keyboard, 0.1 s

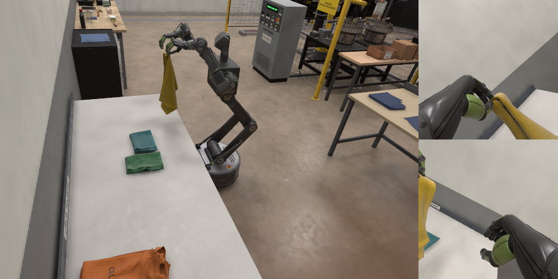R -272 683 2082, -29 86 -42, -81 -45 -37, 27, tips 13 25 124, 21 67 125, 4 67 125, -13 68 122, -28 69 109. L -207 618 1803, -65 76 3, 76 65 -4, 0, tips 15 -43 122, 22 -59 126, 4 -56 124, -12 -51 122, -28 -53 109. Base. Camera 2001, 5 58 81, 100 -8 0

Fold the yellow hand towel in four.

R> a2 f11 w6 k1 q2 l3 z7 L> a3 w2 e3
